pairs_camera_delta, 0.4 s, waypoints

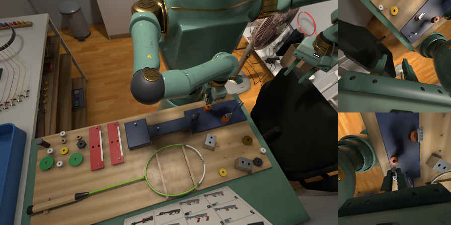R 178 -57 735, -4 50 87, 28 84 -47, 13. L 450 -132 585, -2 49 87, -72 -61 32, 42. Base. Camera 733, 3 -49 -87

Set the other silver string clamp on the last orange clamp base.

R: position x=+13 y=+1 z=+13 rotation rx=+0.1 ry=+0.4 rz=-0.2 grip=-13 | L: position x=-1 y=+0 z=+0 | base forward=+0 left=+0 turn_left=+0.0
